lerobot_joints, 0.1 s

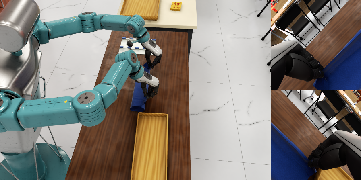R joints 115 12 -94 79 -112 79 -104, 649 -19 75, -10 2 -99, 99 -10 -10, 0, tips 15 41 126, 22 52 126, 5 48 126. L joints 98 34 -68 78 67 -76 23, 691 187 74, -10 2 -99, -94 31 11, 0, tips 15 -39 125, 21 -51 126, 4 -46 125. Torso joints 130. Base. Camera 536 -952 991, 5 73 -69, 100 -8 -2
{"right_j1.pos": 115.3, "right_j2.pos": 11.6, "right_j3.pos": -94.3, "right_j4.pos": 79.2, "right_j5.pos": -112.4, "right_j6.pos": 79.5, "right_j7.pos": -103.6, "right_grip.pos": 0, "right_thumb_x.pos": 15.3, "right_thumb_y.pos": 40.7, "right_thumb_z.pos": 125.5, "right_index_x.pos": 21.5, "right_index_y.pos": 51.6, "right_index_z.pos": 126.0, "right_middle_x.pos": 5.3, "right_middle_y.pos": 48.3, "right_middle_z.pos": 126.0, "left_j1.pos": 98.5, "left_j2.pos": 33.6, "left_j3.pos": -67.6, "left_j4.pos": 77.6, "left_j5.pos": 67.0, "left_j6.pos": -76.0, "left_j7.pos": 22.7, "left_grip.pos": 0, "left_thumb_x.pos": 15.2, "left_thumb_y.pos": -39.0, "left_thumb_z.pos": 125.5, "left_index_x.pos": 21.1, "left_index_y.pos": -50.7, "left_index_z.pos": 125.8, "left_middle_x.pos": 4.4, "left_middle_y.pos": -46.0, "left_middle_z.pos": 125.0, "t1.pos": 130.4, "forward.pos": 0.0, "left.pos": 0.0, "turn_left.pos": 0.0}

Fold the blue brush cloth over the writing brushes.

{"right_j1.pos": 113.0, "right_j2.pos": 9.4, "right_j3.pos": -94.9, "right_j4.pos": 70.7, "right_j5.pos": -112.2, "right_j6.pos": 76.2, "right_j7.pos": -109.0, "right_grip.pos": 0, "right_thumb_x.pos": 19.1, "right_thumb_y.pos": 77.1, "right_thumb_z.pos": 107.8, "right_index_x.pos": 18.6, "right_index_y.pos": 28.7, "right_index_z.pos": 114.3, "right_middle_x.pos": 5.0, "right_middle_y.pos": 35.9, "right_middle_z.pos": 119.4, "left_j1.pos": 98.0, "left_j2.pos": 28.6, "left_j3.pos": -67.9, "left_j4.pos": 67.6, "left_j5.pos": 66.7, "left_j6.pos": -73.1, "left_j7.pos": 18.0, "left_grip.pos": 0, "left_thumb_x.pos": 19.2, "left_thumb_y.pos": -75.0, "left_thumb_z.pos": 107.8, "left_index_x.pos": 18.7, "left_index_y.pos": -27.5, "left_index_z.pos": 114.7, "left_middle_x.pos": 5.1, "left_middle_y.pos": -35.9, "left_middle_z.pos": 118.8, "t1.pos": 130.4, "forward.pos": 0.0, "left.pos": 0.1, "turn_left.pos": 0.0}
